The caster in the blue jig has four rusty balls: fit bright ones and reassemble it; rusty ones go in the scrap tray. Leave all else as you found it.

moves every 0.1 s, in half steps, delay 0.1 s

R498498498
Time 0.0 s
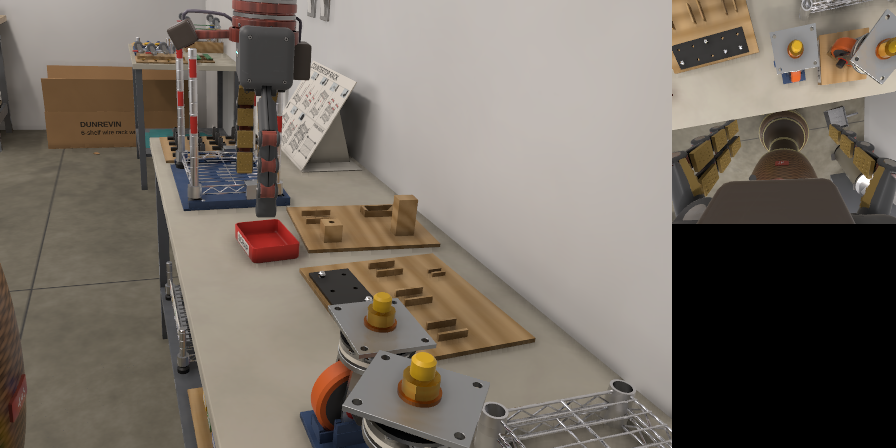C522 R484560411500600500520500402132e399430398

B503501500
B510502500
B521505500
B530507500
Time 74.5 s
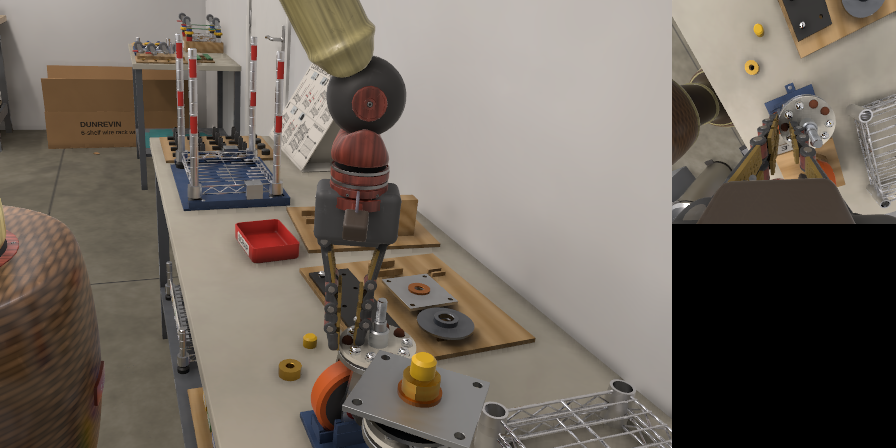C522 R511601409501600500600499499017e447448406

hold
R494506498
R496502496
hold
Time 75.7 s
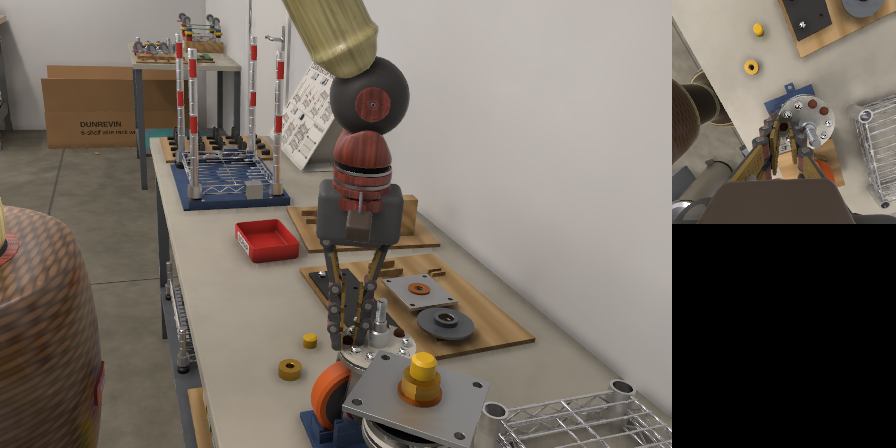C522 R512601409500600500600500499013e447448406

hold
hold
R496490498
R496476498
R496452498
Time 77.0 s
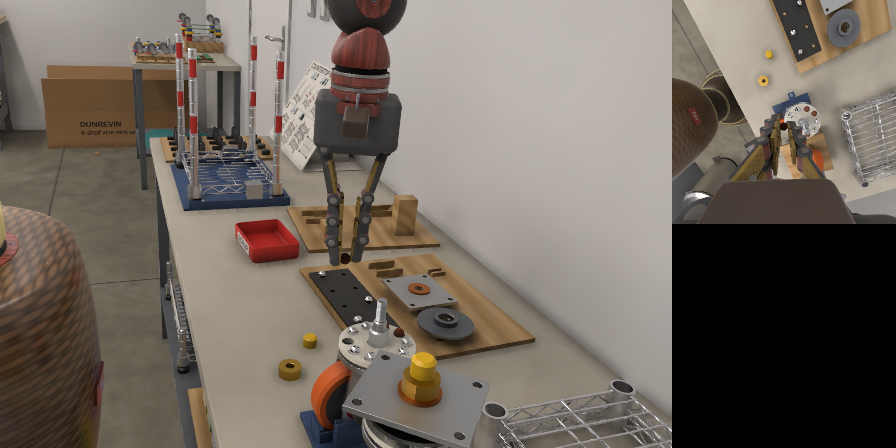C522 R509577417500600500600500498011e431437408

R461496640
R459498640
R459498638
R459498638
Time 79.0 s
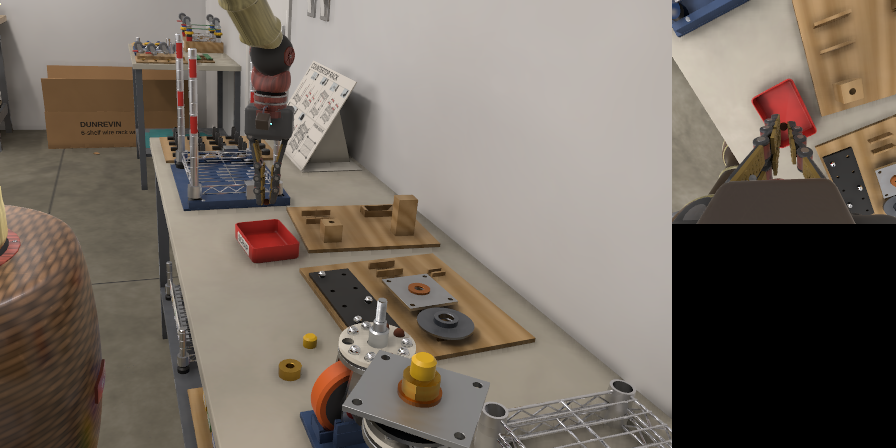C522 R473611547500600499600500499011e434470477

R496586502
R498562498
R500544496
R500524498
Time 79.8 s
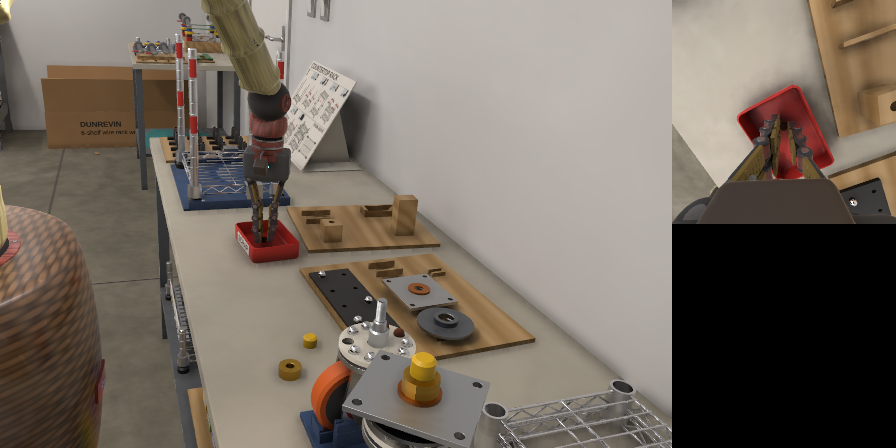C522 R472630548500600500600500499011e437484485

hold
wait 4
R500496496
hold
hold
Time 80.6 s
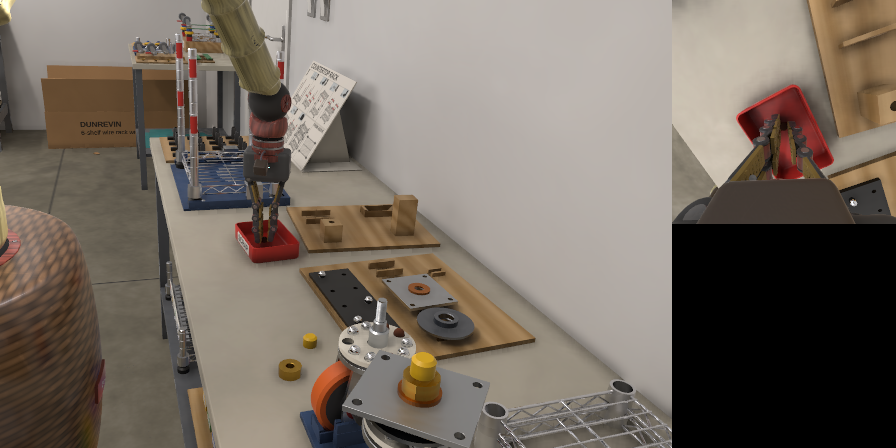C522 R472630548500600500600500499011e437484485

hold
R498496498500500500513
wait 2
R498492498
R498482498
R498466498
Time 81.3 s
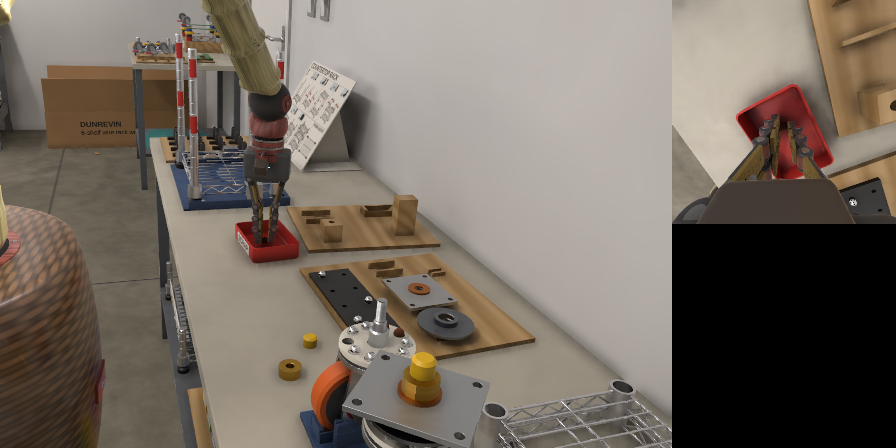C522 R472630548500600500600500499015e437484485

R500438496
R505416490
R520406473
R535414450
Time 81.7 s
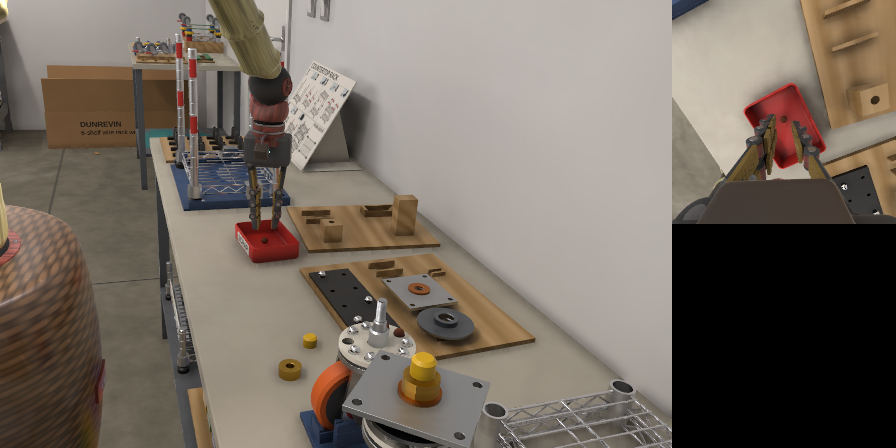C522 R472622548500600500600500499024e436477481

R557434423
R572456402
R581480389
R581498389
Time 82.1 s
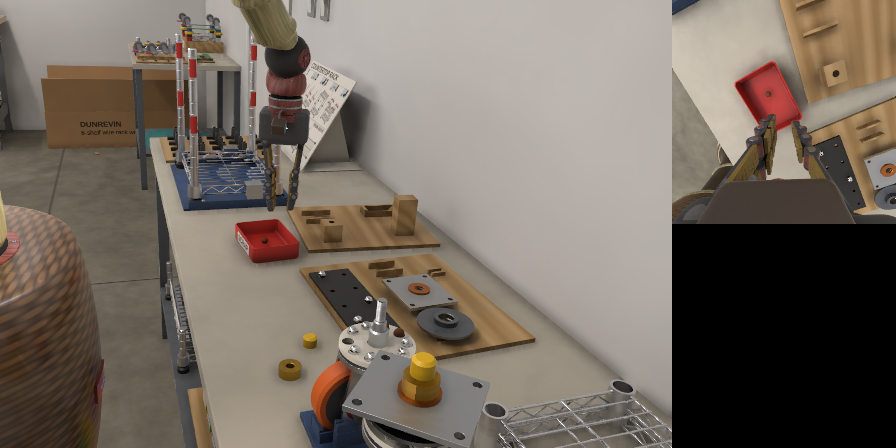C522 R483607534500600501600500499024e439466470

R577522395
R568540406
R551558429
R531566454
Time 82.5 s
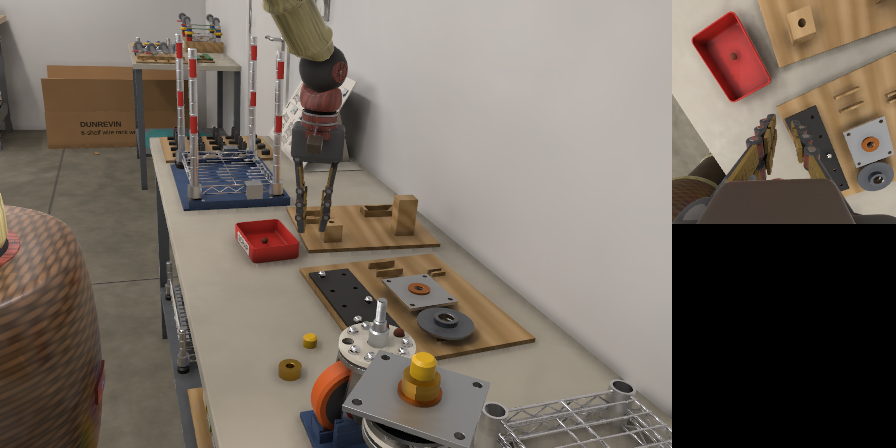C522 R499610514499600500600501499024e448466460

R513558477
R505540490
R500518496
R496506496
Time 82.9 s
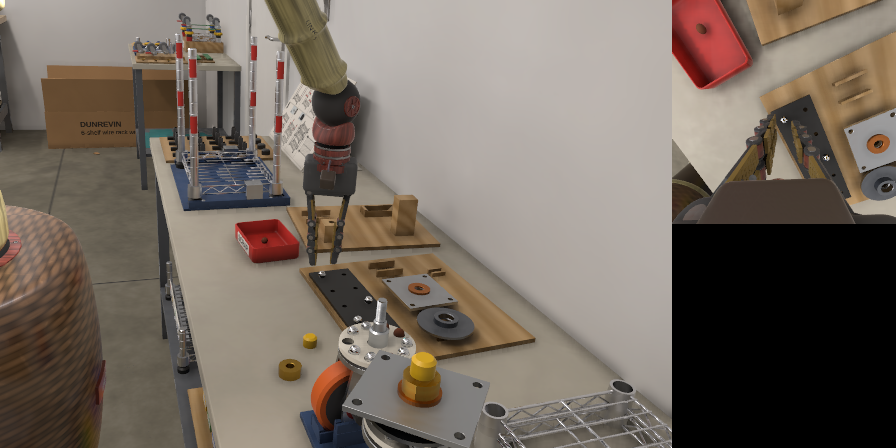C522 R504621508499600500600501499024e454472461

hold
hold
hold
R498508500
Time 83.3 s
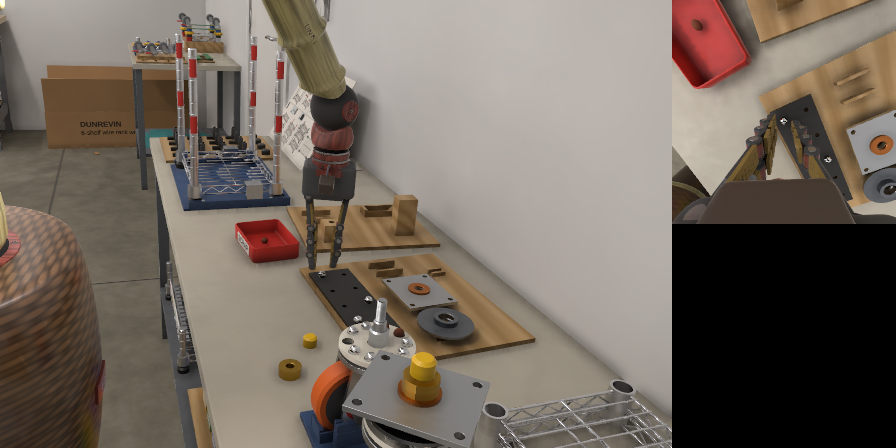C522 R503623507500600500600500499024e454473461

R498518500
R496526500
R498524500
R498516498
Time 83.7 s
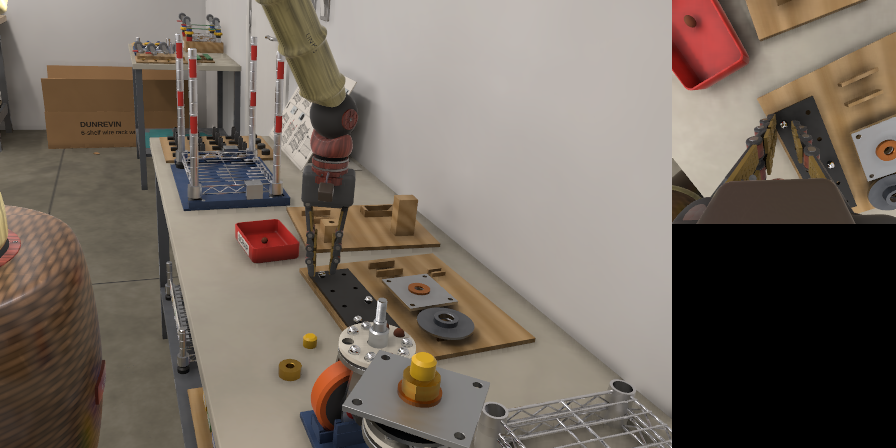C522 R503627508500600500600500499024e455475462

hold
hold
hold
R498496498500500500485
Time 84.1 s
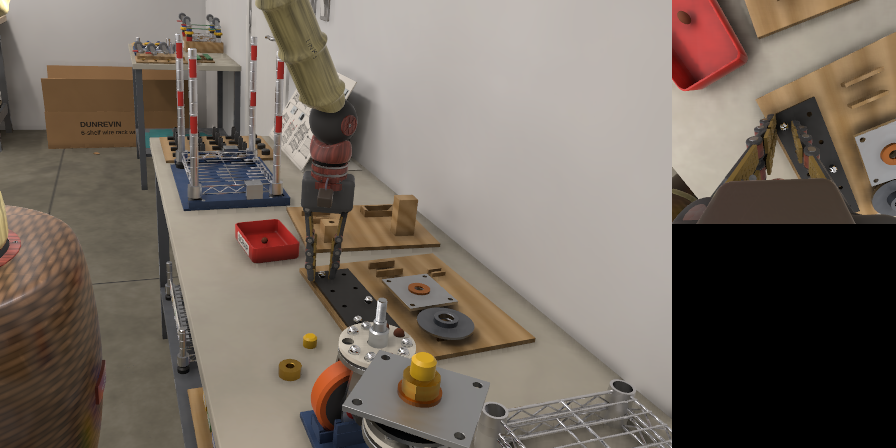C522 R503629508500600500600500499024e456477463

hold
hold
hold
hold
hold
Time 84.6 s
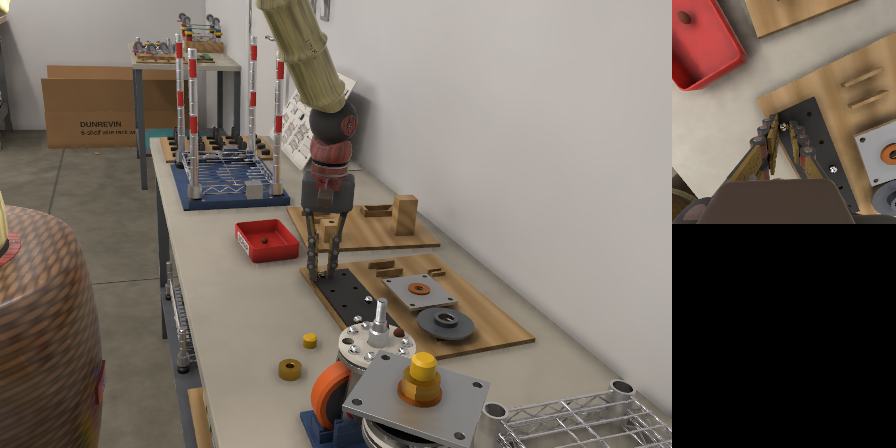C522 R503629508500600500600500499014e456477463

hold
hold
R498488498
R498476498
R500448498
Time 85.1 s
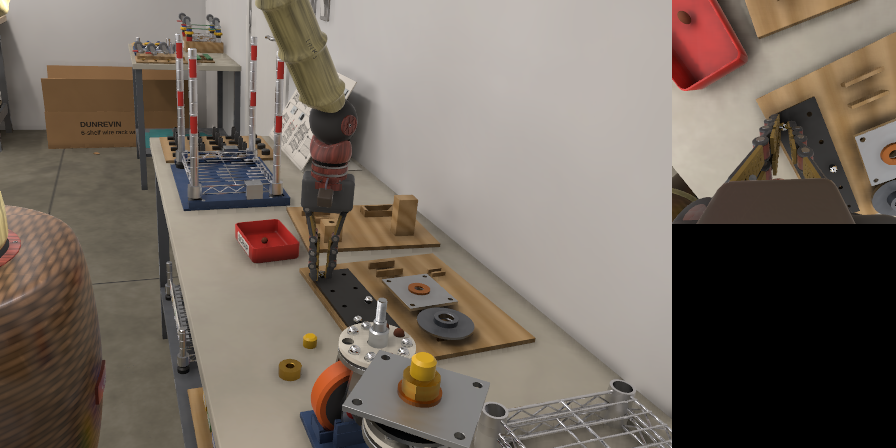C522 R503629508500600500600500499012e456477463

R500418496
R501390484
R500374464
R504370440
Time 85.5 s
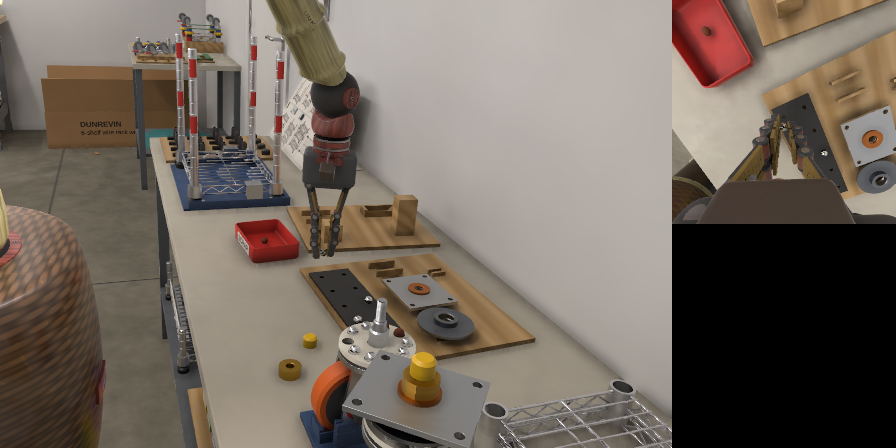C522 R503615507500600500600500499012e451467458

R507380418
R508398396
R509416380
R508432368
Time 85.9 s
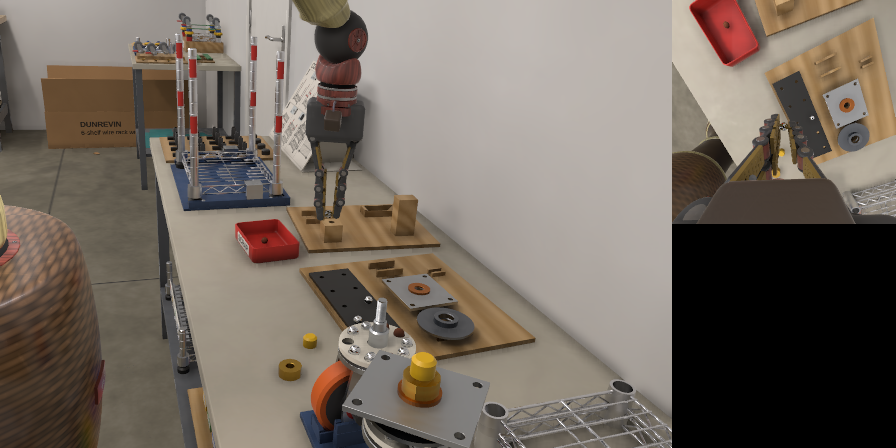C522 R505591492500600501600500499012e443451443

R509448360
R509458356
R511468354
R511476354
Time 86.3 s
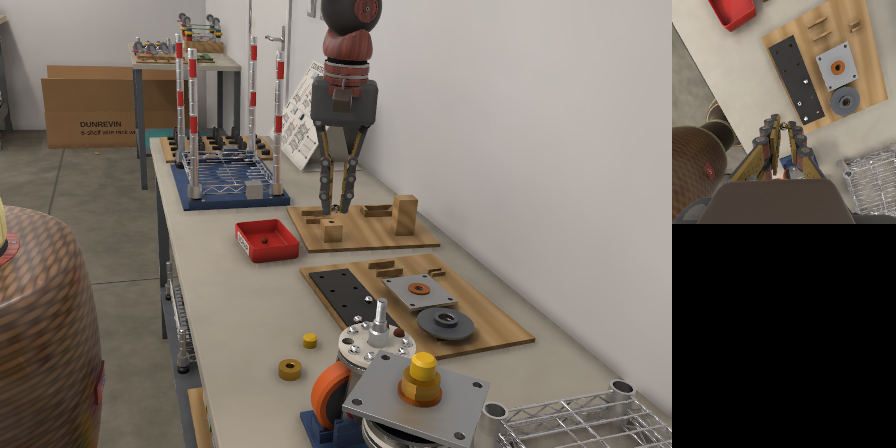C522 R507580465500600501600500499012e437442427

R509482352498500500500
R509488350
R509492350
R509500360
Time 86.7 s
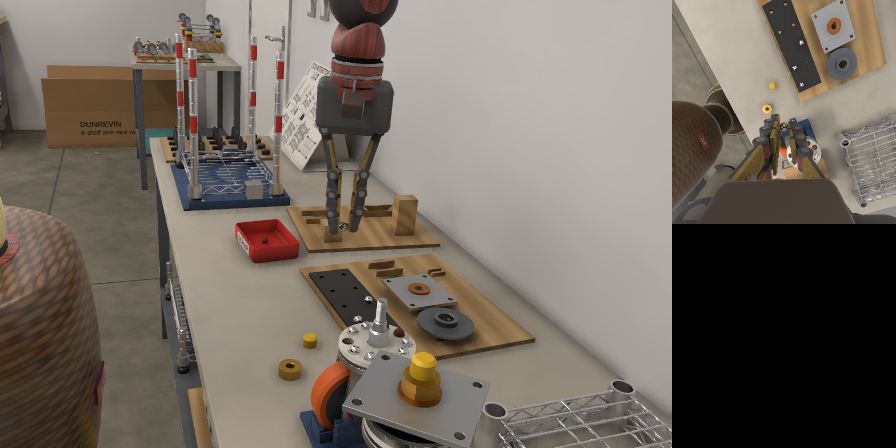C522 R509577437500600501600500499012e433438415

R510510378
R506526406
R504544440
R500560468e550524495
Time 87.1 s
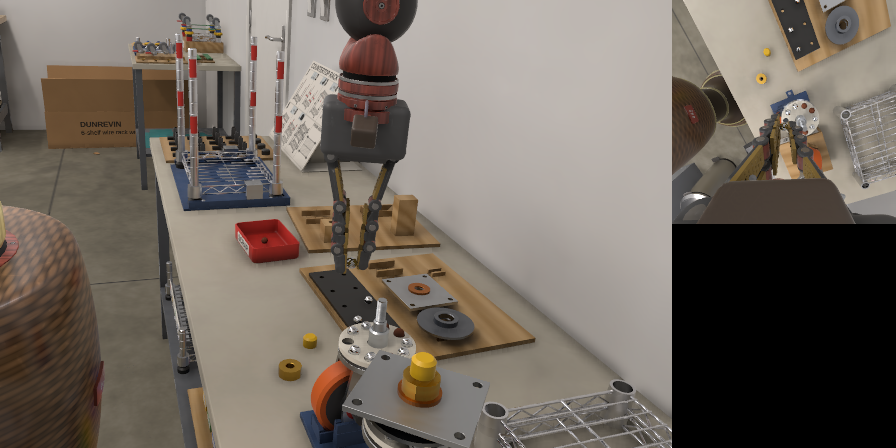C522 R511579413500600501600500499012e434438406

R499574488e558530500
R498570496e554532501
R498558498e542532503
R498538498e530524502
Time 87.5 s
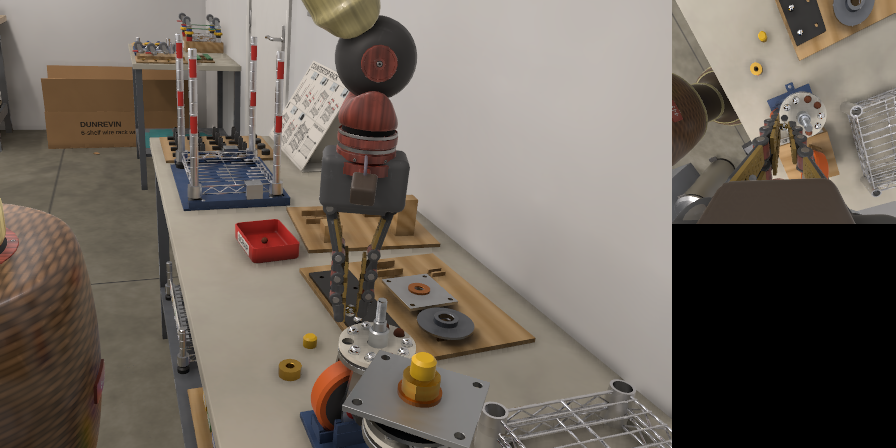C522 R511593409499600500600501499012e444443405

R496530498e526520502
R496520500e522516501
R498512500e516512501
Re510508501
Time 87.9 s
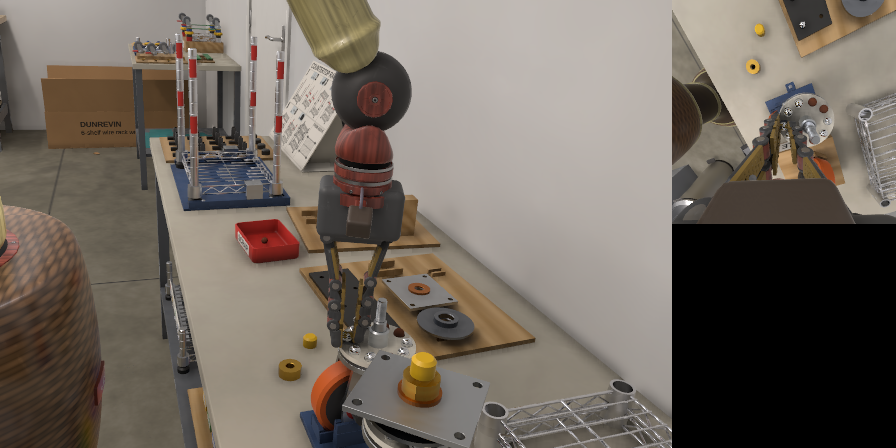C522 R511600409500600500600500499012e448447406

hold
hold
R498496498500500500506
hold
hold
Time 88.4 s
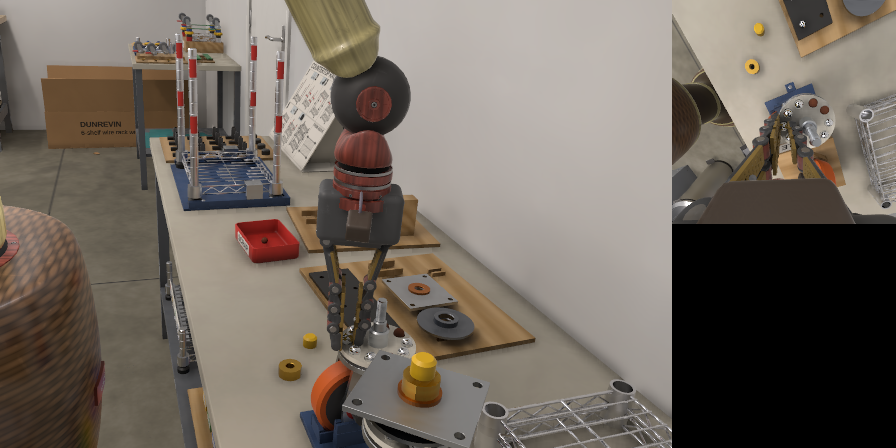C522 R511600409500600500600500499012e448447406

hold
hold
hold
hold
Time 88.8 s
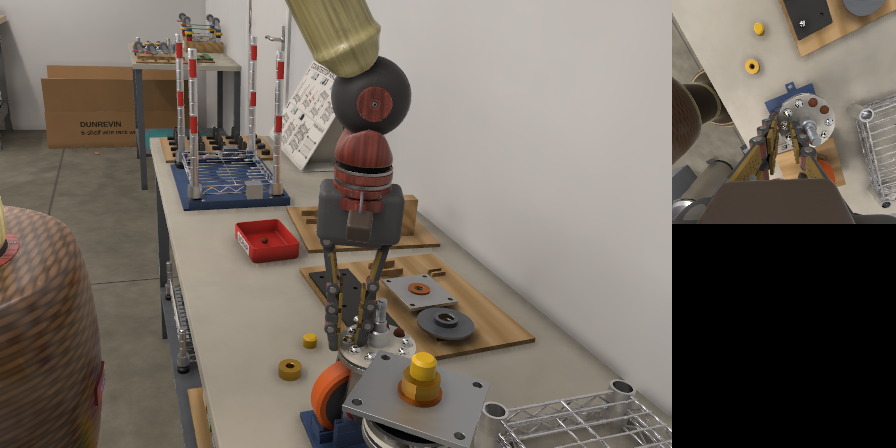C522 R511600409500600500600500499018e448447406

hold
R498494500
R498486500
R498474500500504500500
R498468504500514500500
R499468510500530500500
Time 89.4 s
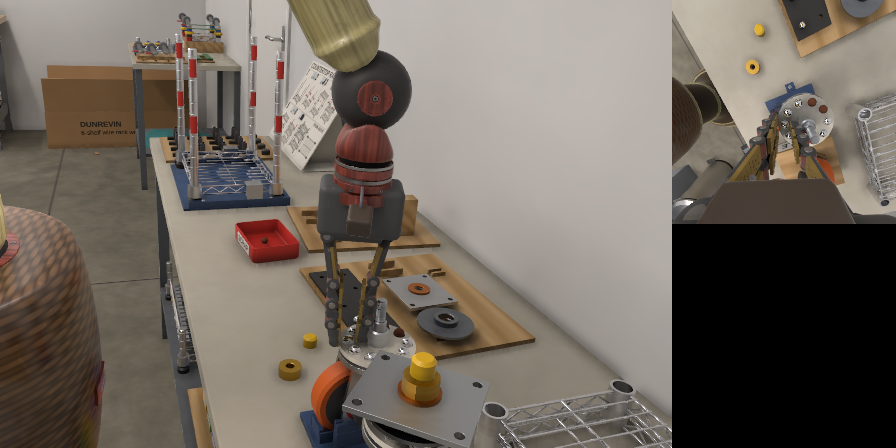C522 R511598409500600500600500498018e447446406

R501480518500556500500
R504490526500580500500
R510498531500598500500
R518498531500608500500
